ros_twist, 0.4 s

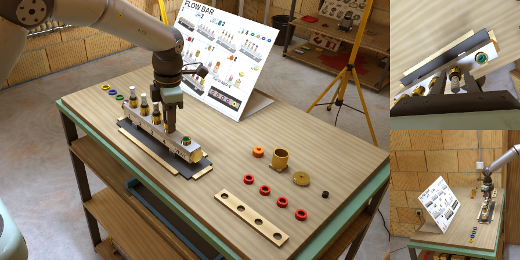R 561 -39 120, -1 0 -100, -42 -91 1, 38. Base. Camera 84 -653 668, 55 59 -59, 74 -67 2

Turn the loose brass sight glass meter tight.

twist: {linear: {x: 0.000, y: 0.000, z: 0.000}, angular: {x: 0.01, y: -0.01, z: 1.00}}
gripper: {position: 0.038}
cmd_vel: {linear: {x: 0.000, y: 0.000}, angular: {z: 0.000}}
